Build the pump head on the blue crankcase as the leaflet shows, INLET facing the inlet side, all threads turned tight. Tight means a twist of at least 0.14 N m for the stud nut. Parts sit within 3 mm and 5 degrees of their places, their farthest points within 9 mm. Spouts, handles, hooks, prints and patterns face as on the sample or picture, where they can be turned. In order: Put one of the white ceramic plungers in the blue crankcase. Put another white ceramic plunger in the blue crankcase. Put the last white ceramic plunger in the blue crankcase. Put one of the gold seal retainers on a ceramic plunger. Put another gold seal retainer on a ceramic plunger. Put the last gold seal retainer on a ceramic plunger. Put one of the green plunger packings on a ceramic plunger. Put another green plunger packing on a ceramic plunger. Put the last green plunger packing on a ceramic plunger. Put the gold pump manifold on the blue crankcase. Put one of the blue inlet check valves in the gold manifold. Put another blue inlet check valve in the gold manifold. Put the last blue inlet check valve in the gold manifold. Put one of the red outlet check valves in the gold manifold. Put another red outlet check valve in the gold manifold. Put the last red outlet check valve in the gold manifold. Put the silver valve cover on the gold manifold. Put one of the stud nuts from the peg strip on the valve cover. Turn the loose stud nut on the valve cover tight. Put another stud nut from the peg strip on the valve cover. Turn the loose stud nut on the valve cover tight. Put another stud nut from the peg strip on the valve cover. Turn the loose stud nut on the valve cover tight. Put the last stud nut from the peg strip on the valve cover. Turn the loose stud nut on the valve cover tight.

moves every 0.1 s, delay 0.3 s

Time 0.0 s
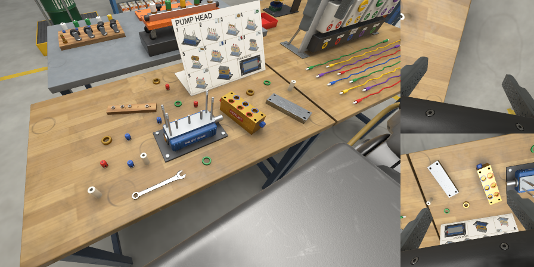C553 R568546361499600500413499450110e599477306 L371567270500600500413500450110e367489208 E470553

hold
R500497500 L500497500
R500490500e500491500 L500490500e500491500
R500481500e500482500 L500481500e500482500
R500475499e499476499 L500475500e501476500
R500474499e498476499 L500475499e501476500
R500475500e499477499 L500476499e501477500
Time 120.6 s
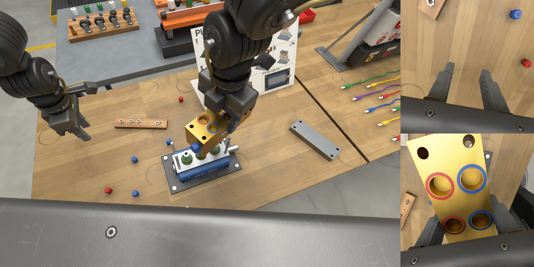C560 R510593308500600500566500425058e569503316 L413621317500600500535500406038e362528296 E503560

R482506493500517500500e480507502
R487508495500512501500e484507501
R493507497500507501500e491506501
R498502498e496502500
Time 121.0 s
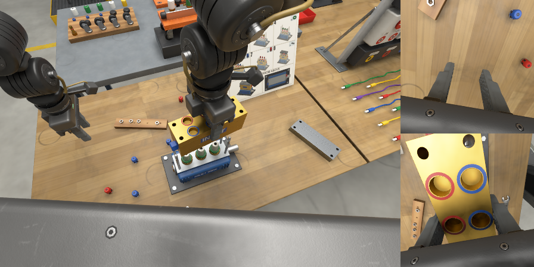C560 R502596306500600501544500410058e560505317 L413621317500600500535500406038e362528296 E503560

R501497498500501500500e499499499
R501495499e501497499
Re500496498
hold
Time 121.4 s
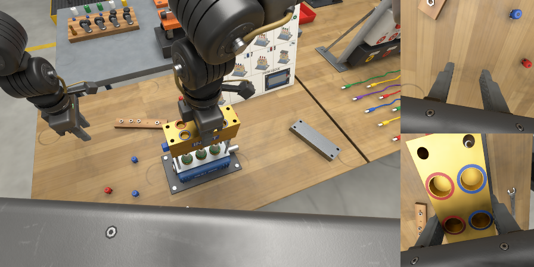C560 R499599305500600501535501406058e556508318 L413621317500600500535500406038e362528296 E503560

hold
R501496499
R501498499
R501501499
R500501499
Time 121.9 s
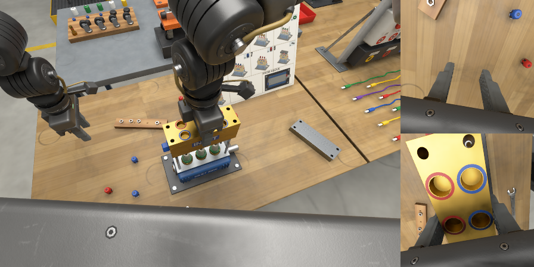C560 R499600305500600500535500406058e556508318 L413621317500600500535500406038e362528296 E503560

R500501499
R500501499
R500502498
R501502499
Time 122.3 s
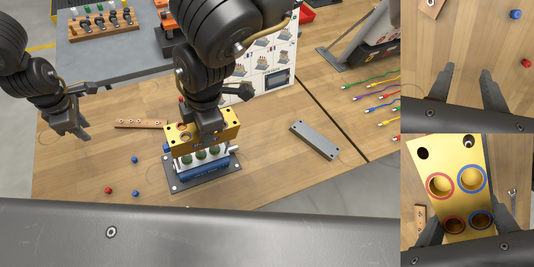C560 R500601305500600501535501406058e555510318 L413621317500600500535500406038e362528296 E503560

R501501499
R500501499
R500502499
R500501499
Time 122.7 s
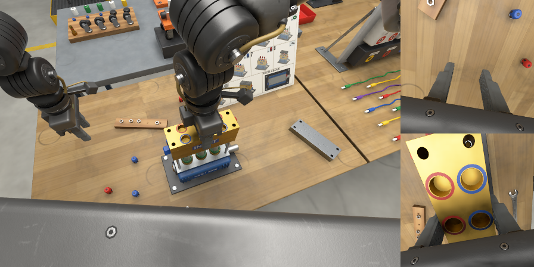C560 R500604305500600501535501406058e555512319 L413621317500600500535500406038e362528296 E503560

R501501499
R500501499
R500501499
R500501499
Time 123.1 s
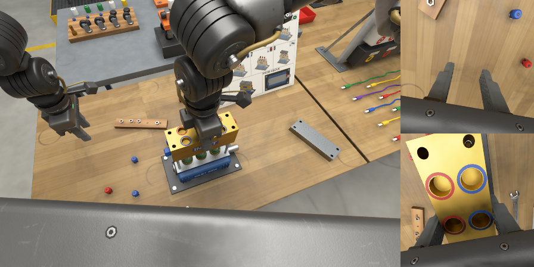C560 R500606305500600500535500406058e554514320 L413621317500600500535500406038e362528296 E503560

R501501499
R501501499
R501501499
R501502499
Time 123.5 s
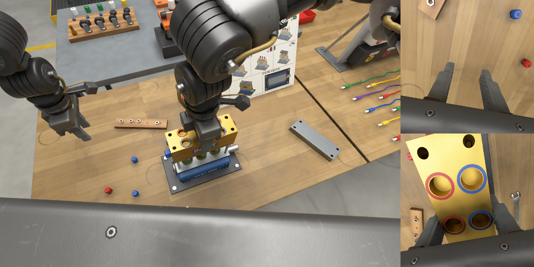C560 R499609305500600501535501406058e554516320 L413621317500600500535500406038e362528296 E503560

R501502499
R501501499
R501501499e499501500
R501502500e498502500
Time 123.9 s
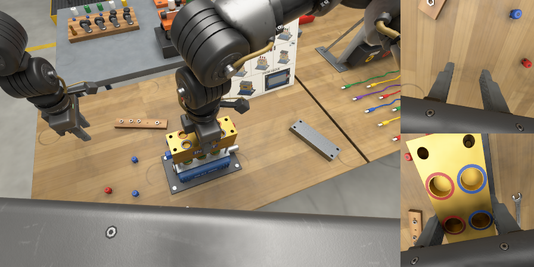C560 R500611305500600501535501406058e553518321 L413621317500600500535500406038e362528296 E503560

R501502499500500500500e498502500
R501501499e497502499
R501501499e500502500
R501501500e498502499
